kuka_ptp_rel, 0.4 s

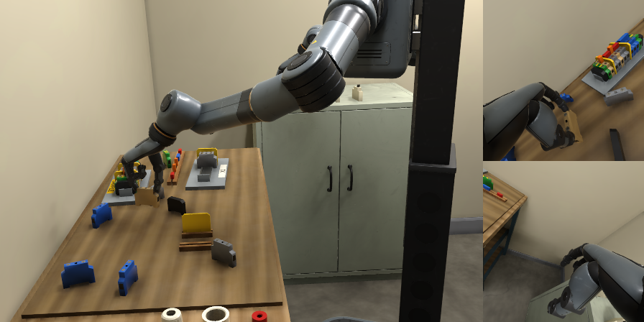R joints -28 48 21 124 51 -63 5, 418 -480 172, 0 -1 -100, 100 0 0, 47, tips 16 3 123, 27 89 125, 6 44 75, -13 40 67. L joints 1 71 -29 109 27 -49 63, 531 412 102, 1 0 -100, -96 -28 -1, 24, tips 15 -17 124, 26 -70 124, 6 -44 66, -13 -41 58. Torso joints 806. Base. Camera -105 1371 546, 35 -88 -33, -93 -35 -5

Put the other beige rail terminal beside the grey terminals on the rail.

R: PTP_REL {A1 -0.05, A2 0.00, A3 0.02, A4 0.19, A5 -0.09, A6 -0.08, A7 0.13}
R: GRIP(46.7)
L: PTP_REL {A1 6.46, A2 -5.13, A3 -4.50, A4 9.38, A5 -5.52, A6 -16.58, A7 8.77}
L: GRIP(8.6)
L: SET_middle({middle_x 0.0, middle_y -0.5, middle_z -1.0})
L: SET_ring({ring_x -0.2, ring_y -1.0, ring_z -1.1})
